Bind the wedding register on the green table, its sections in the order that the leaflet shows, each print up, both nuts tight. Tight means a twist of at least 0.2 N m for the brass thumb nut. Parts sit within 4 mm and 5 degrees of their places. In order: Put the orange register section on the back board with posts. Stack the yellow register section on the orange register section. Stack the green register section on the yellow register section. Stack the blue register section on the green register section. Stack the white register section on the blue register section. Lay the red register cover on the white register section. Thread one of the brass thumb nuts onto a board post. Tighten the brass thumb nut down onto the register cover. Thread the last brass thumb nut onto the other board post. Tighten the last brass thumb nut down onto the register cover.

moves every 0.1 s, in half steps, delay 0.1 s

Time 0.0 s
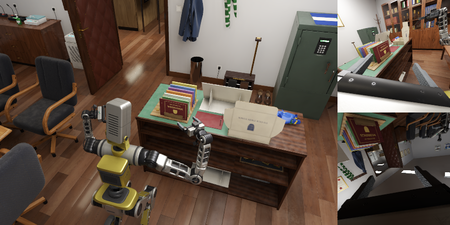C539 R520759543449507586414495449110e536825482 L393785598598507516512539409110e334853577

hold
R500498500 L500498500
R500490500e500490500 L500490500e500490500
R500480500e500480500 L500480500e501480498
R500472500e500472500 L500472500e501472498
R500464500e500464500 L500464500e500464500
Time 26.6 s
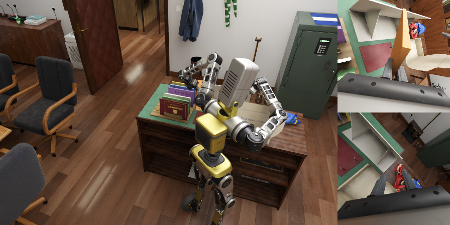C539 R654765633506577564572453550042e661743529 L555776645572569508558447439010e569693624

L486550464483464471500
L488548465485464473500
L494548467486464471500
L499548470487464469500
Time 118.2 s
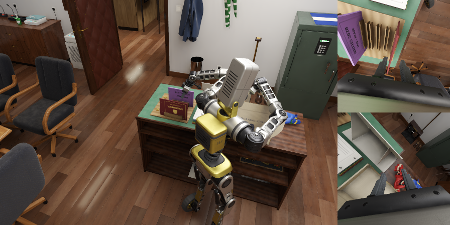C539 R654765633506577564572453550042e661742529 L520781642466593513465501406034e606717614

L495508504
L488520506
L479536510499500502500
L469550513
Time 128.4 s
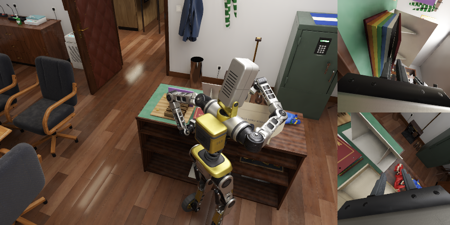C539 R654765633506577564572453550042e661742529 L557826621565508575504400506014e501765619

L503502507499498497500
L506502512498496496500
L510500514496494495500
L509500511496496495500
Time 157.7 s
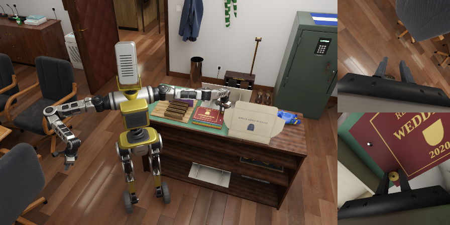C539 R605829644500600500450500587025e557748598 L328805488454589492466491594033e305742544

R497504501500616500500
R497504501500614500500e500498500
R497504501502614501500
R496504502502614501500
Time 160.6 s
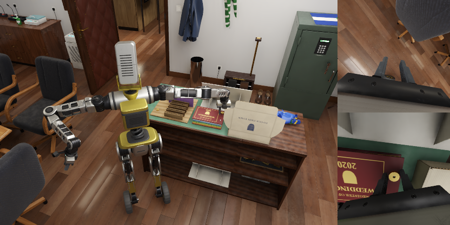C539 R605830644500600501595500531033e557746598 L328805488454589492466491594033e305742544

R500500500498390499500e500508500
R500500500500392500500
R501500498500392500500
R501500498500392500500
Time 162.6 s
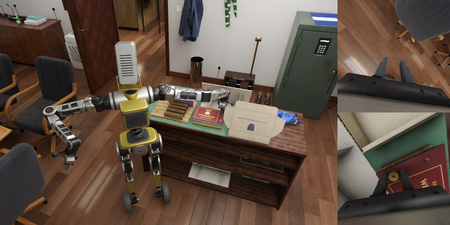C539 R605829644500600500476500403033e557750596 L328805488454589492466491594033e305741544

R500500500500392500500e498506496
R500500500500392500500
R500500500500408500467
R500500500498452499500
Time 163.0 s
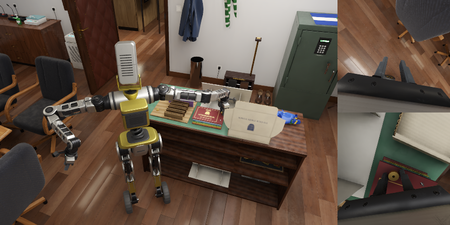C539 R605829644500600500545500411033e557750596 L328805488454589492466491594033e305741544

R500500500498486499500
hold
R500500500500520500500
R500500500500564500500e500502500
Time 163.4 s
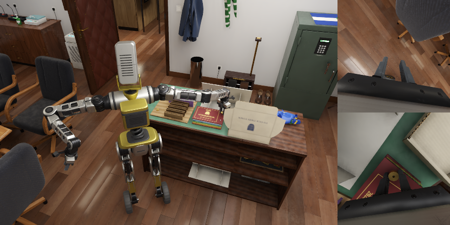C539 R605829644500600500555500416025e557750596 L328805488454589492466491594033e305741544

R500500500500600500500
R500500500500614500500e500500500
R500500500500616500500
R500500500500616500500
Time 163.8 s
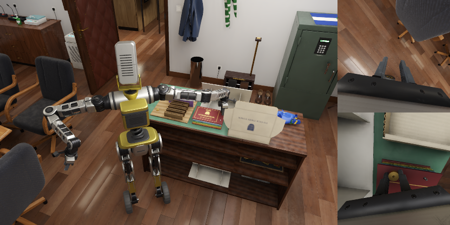C539 R605829644500600500483500401025e557750596 L328805488454589492466491594033e305741544

R500500500500616500500e498498499
R500500500500616500500
R500500500500616500500
R500500500500616500500e498498499
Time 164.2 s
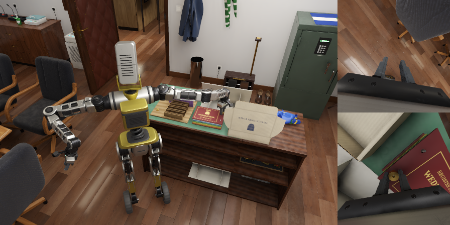C539 R605829644500600500413500451025e557749597 L328805488454589492466491594033e305741544

R498500499500616500500
R498500499502616501500
R498500499500616500500e500498500
R498500499500616500500
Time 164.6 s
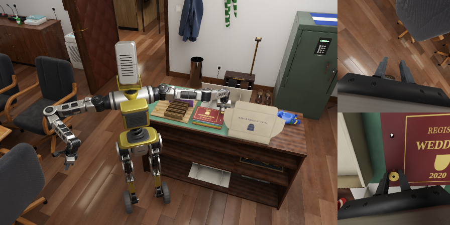C539 R605829644500600500412500547025e557748597 L328805488454589492466491594033e305741544

R498500499500614500500
R498500499500614500500e502498501
R498500499500616500500
R498500499500616500500
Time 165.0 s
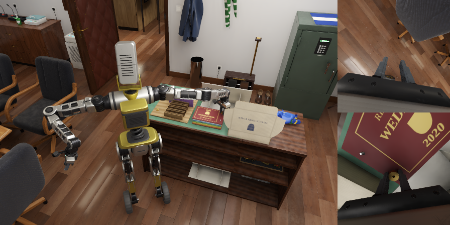C539 R605829644500600500480500598025e557747597 L328805488454589492466491594033e305742544

R498500499500616500500e501494503
R498500499500616500500
R498500499500616500500e500498500
R498502499500616500500
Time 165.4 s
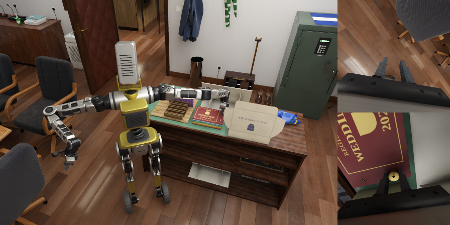C539 R605829644500600500554500584025e557746598 L328805488454589492466491594033e305741544

R500502500500616500500
R500502500500614500500e499496502
R500502500500614500500
R500502500500616500500
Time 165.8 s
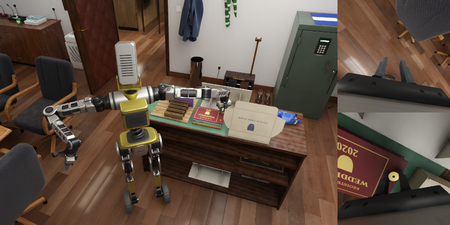C539 R605829644500600500599500511025e557745599 L328805488454589492466491594033e305741544

R500502500500598500500e499494502
R500502500500552500500
hold
R500500500500502500500
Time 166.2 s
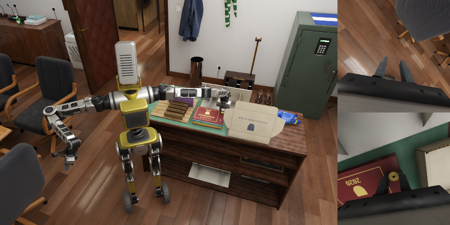C539 R605829644500600500590500457025e557744599 L328805488454589492466491594033e305741544

hold
hold
R500500500500500500510
R500500500500500500508
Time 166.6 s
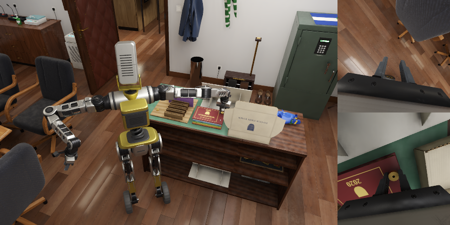C539 R605829644500600500590500456026e557744599 L328805488454589492466491594033e305741544

hold
hold
R500500500500482500500
R500500500500440500500
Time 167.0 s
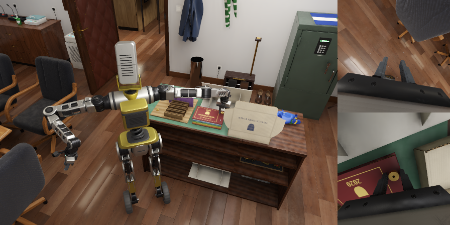C539 R605829644500600500592500461033e557744599 L328805488454589492466491594033e305741544

R500500500500406500500e499508494
R500500500500394500500
R500502500500394500500
R500500500500394500500e497506493
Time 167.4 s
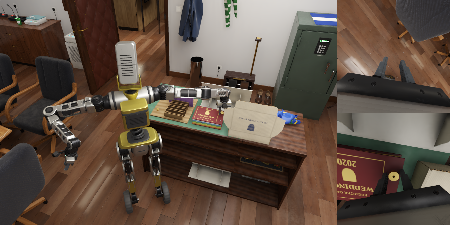C539 R605829644500600500597500526033e557745599 L328805488454589492466491594033e305741544

R500500500500392500500
R500500500500392500500
R500500500500392500500e499506497
R500500500500392500500
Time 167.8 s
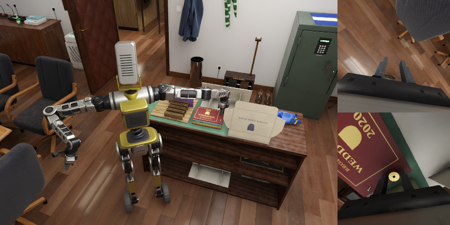C539 R605829644500600500537500593033e557747598 L328805488454589492466491594033e305741544

R500500500500394500500
R500500500501394498500e500504493
R500500500500392500500
R500500500500392500500e499506497
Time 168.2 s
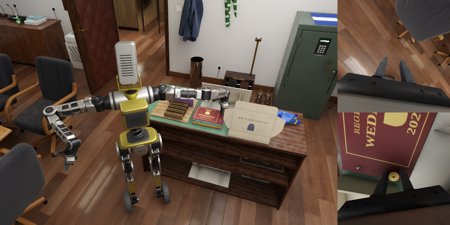C539 R605829644500600500467500594033e557747597 L328805488454589492466491594033e305741544

R499500502500394500500
R500502500500394500500
R500500500500392500500e499508497
R500500500500392500500
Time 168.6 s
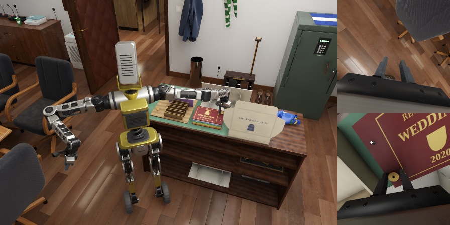C539 R605829644500600500408500540033e557748597 L328805488454589492466491594033e305741544

R500500500500392500500
R500500500500392500500e502504501
R500500500500394500500
R501500498500394500500e499506497
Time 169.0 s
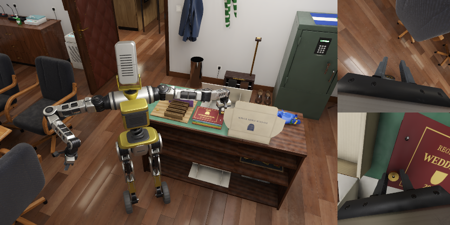C539 R605829644500600500408500460033e557749596 L328805488454589492466491594033e305741544

R500500500500392500500
R500500500500392500500
R500500500500394500500e502508501
R500500500500394500500
